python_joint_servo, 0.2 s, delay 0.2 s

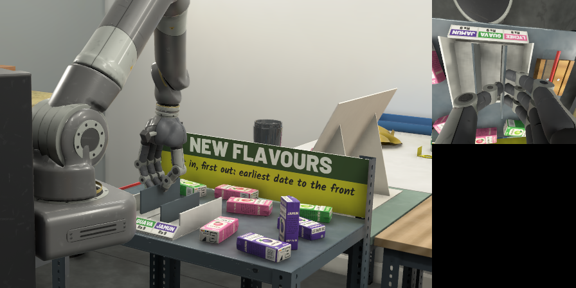R joints -12 37 30 102 -32 53 -74, 503 341 98, -3 9 -100, -32 94 9, 0, tips 0 -12 175, 30 9 178, 0 9 177, -30 9 177. Torso joints 884. Base. Camera -526 -1129 560, 62 76 -20, 78 -63 3
arm.servo_j([-0.205, 0.637, 0.528, 1.777, -0.551, 0.918, -1.284])
arm.gripper.move(0.000)
arm.move_thumb(0.000, -0.012, 0.175)
arm.move_index(0.030, 0.009, 0.178)
arm.move_middle(0.000, 0.009, 0.177)
arm.move_ring(-0.030, 0.009, 0.177)
torso.move(0.884)
base.move(0.000, 0.000, 0.000)

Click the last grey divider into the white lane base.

arm.servo_j([-0.214, 0.667, 0.514, 1.784, -0.558, 0.874, -1.261])
arm.move_thumb(0.000, 0.007, 0.165)
arm.move_index(0.030, 0.000, 0.173)
arm.move_middle(0.000, -0.002, 0.172)
arm.move_ring(-0.030, -0.002, 0.173)
